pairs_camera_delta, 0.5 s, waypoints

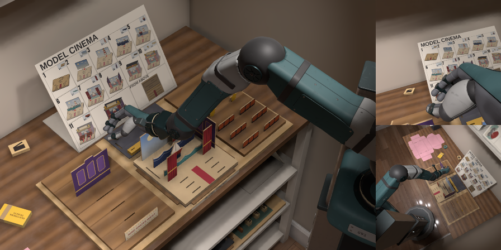R -213 21 1622, -78 53 33, -24 -74 63, 16, tips 15 31 124, 21 62 126, 4 62 126. Base. Camera 1380, 0 -69 -73

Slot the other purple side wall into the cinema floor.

position x=+0 y=+0 z=+0 rotation rx=+0.1 ry=+0.2 rz=+0.0 grip=+1 thumb thumb_x=+0 thumb_y=+0 thumb_z=+0 index index_x=+0 index_y=+0 index_z=+0 middle middle_x=+0 middle_y=+1 middle_z=+0 | base forward=-67 left=-5 turn_left=+8.6
